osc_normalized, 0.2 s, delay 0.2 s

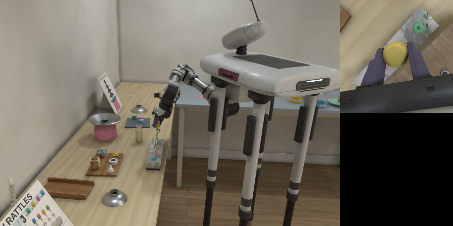R 359 367 180, 38 18 -91, 43 -90 0, 33. Base. Camera -985 981 793, 83 -43 -35, -45 -89 2

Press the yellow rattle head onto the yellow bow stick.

[0.010, 0.008, -0.074, 0.000, 0.000, 0.000, 1.00, 0.000, 0.000, 0.000]
